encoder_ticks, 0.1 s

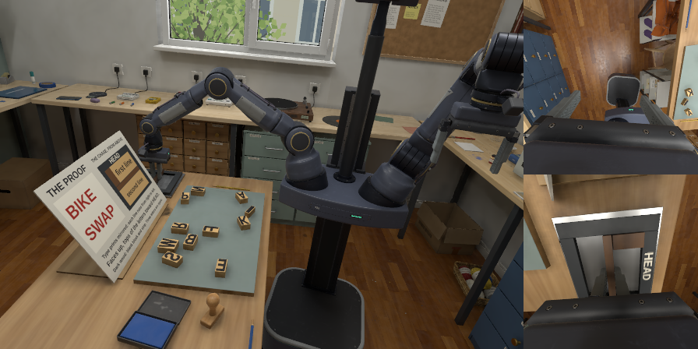R joints 68 40 -15 66 3 55 -91, 172 -736 39, -6 -1 -100, 23 -97 0, 13. L joints -16 15 0 69 -20 101 13, 443 219 415, 0 0 -100, 0 -100 0, 110. Torso joints 573. Base. Camera 1176 -52 667, -87 -21 -45, -28 96 8
2820,2500,1877,2801,2077,2677,1007,13,1862,2217,2045,2838,1826,3195,2199,110,573,0,0,2048

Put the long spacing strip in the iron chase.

2835,2502,1888,2801,2091,2673,992,10,1862,2218,2045,2838,1826,3195,2199,110,573,0,0,2048
